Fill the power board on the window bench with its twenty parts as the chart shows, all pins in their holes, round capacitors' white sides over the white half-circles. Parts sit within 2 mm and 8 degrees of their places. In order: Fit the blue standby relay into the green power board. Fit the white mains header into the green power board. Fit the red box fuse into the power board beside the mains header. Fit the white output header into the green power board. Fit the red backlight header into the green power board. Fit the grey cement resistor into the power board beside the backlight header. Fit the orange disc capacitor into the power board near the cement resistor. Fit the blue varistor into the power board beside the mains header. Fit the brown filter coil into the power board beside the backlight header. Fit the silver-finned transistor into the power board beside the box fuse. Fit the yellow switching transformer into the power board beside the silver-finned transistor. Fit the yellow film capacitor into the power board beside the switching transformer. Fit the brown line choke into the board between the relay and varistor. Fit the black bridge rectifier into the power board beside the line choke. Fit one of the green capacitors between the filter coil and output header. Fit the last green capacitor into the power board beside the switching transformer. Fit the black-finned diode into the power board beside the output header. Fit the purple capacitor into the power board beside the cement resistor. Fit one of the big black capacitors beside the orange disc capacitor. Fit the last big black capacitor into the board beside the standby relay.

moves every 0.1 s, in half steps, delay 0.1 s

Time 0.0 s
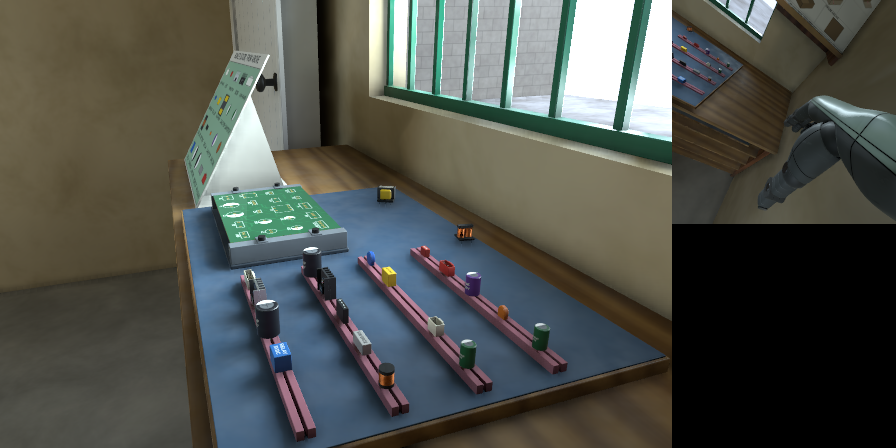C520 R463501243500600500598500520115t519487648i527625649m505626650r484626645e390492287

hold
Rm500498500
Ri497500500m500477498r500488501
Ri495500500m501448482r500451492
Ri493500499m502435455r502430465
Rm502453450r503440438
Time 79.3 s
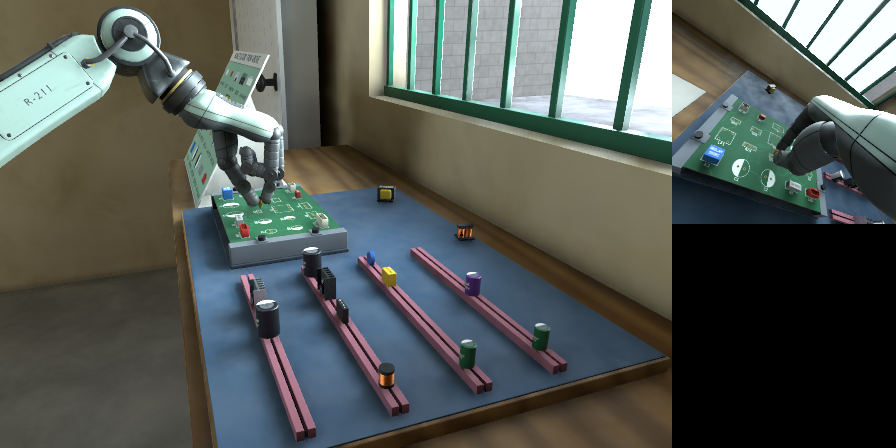C520 R469555428510599504598489519000t520545649i522565650m508554578r487551569e371533366

R500500500
hold
hold
R502500500499500504500
R502502500497500506500
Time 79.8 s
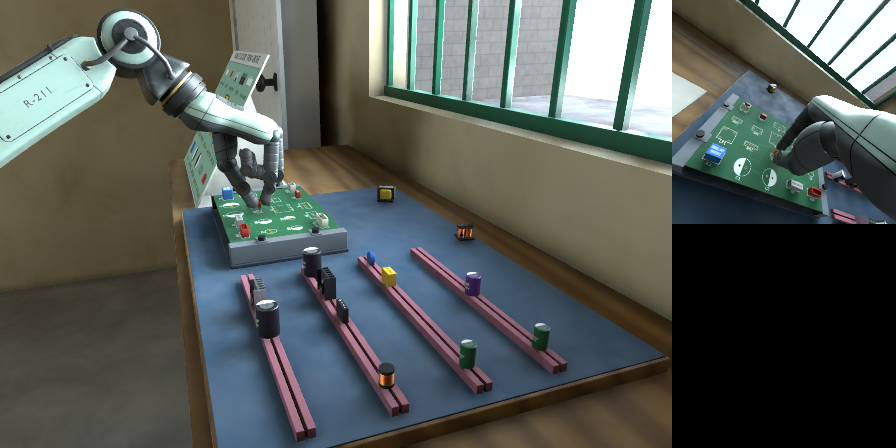C520 R469555428509600504598490519000t520545649i522565650m508554578r487551569e372533366

R500504500
R500506500
hold
R500504498
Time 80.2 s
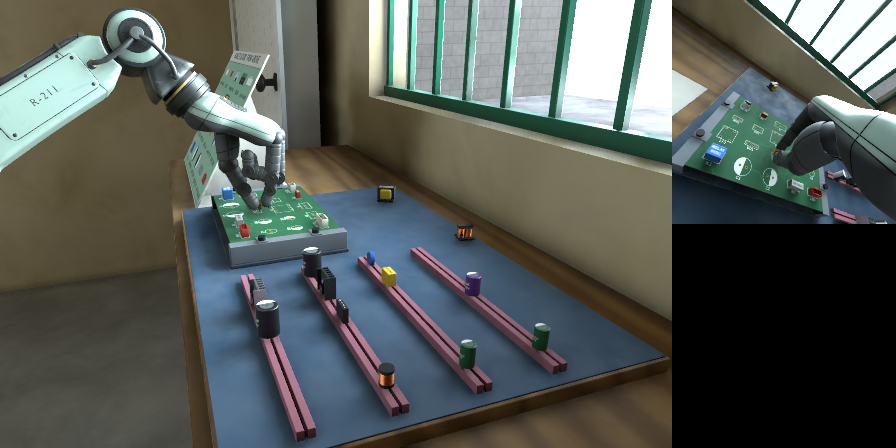C520 R469555428508600503598492519000t520545648i522565650m508554578r487551569e373533367

hold
R500504500
hold
R500500500
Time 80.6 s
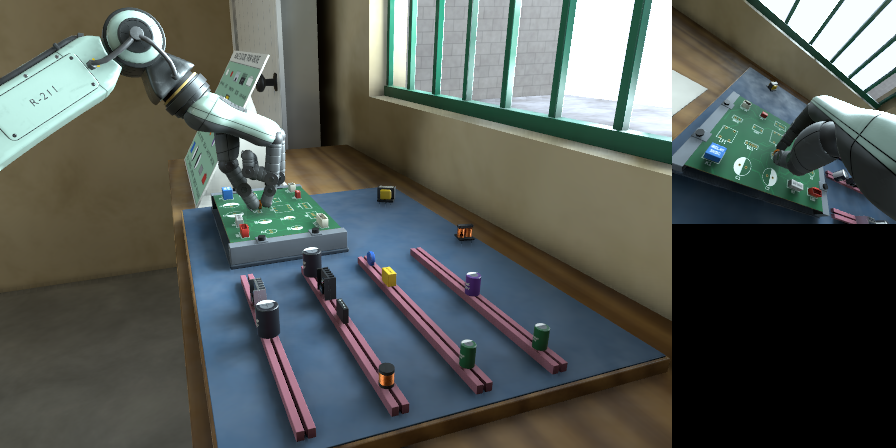C520 R469555428508600503598492519000t520545648i522565650m508554578r487551569e373533367

R500498500
R500498500496500501500
R500498502492500503500
R500502502
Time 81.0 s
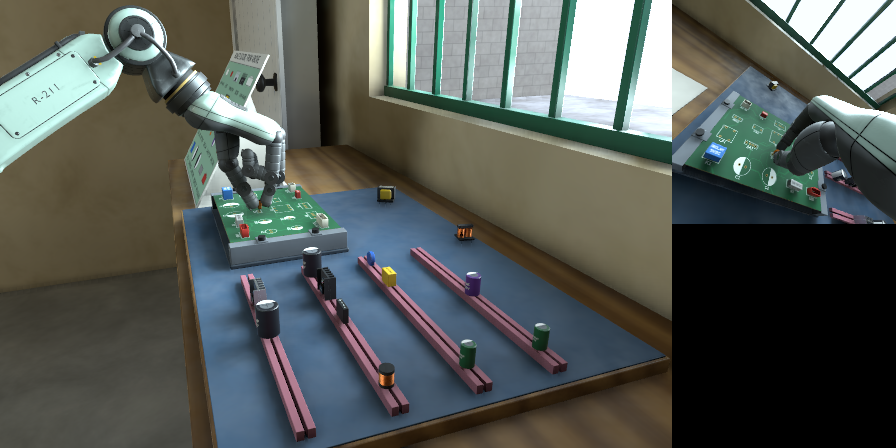C520 R469555428507600500598493519000t520545649i522565650m508554578r487551569e374533368

R500508500
hold
hold
hold
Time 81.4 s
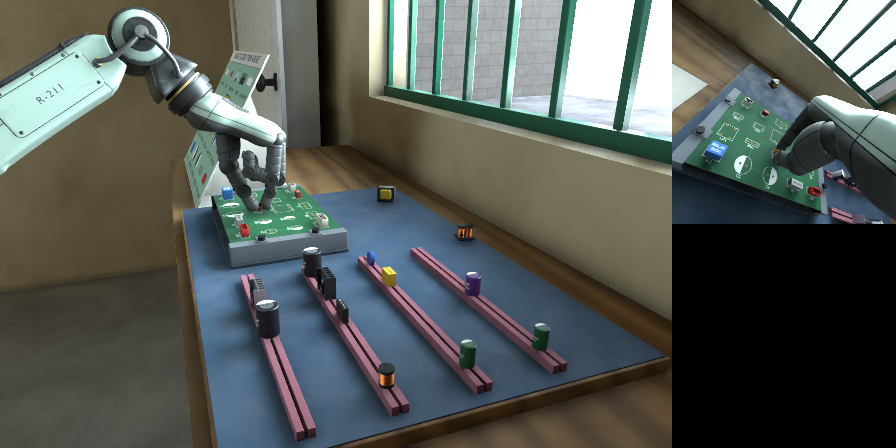C520 R469556428506600499598494519000t520545649i522565650m508554578r487551569e374533368

Rt501504499i500496499
Rt500501500i500499500
Rt500499500i500501500
hold
